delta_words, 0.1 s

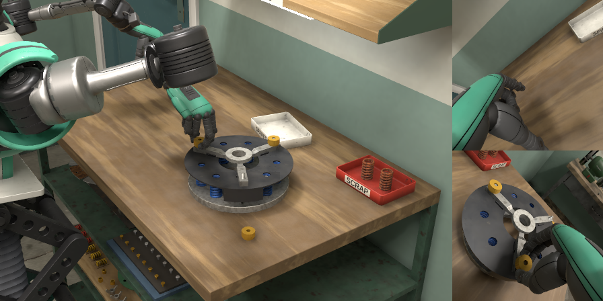R -62 702 1313, -1 100 -1, 73 0 -68, 18, tips 17 29 124, 23 64 126, 6 61 125, -10 43 56, -22 42 51. L -193 649 1625, 1 100 0, -83 0 -55, 72, tips 16 13 123, 15 -106 124, 6 -43 74, -10 -40 66, -22 -39 59. Base. Camera 796, 0 48 87, 100 0 0

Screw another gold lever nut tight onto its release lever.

R left 1 up 5 away 1 cw 23 close 15t503519494i498482494m500493497r500500500l500500501 L left 1 open 1t500500500i500500500m500500500r500500500l500500499 B500500500
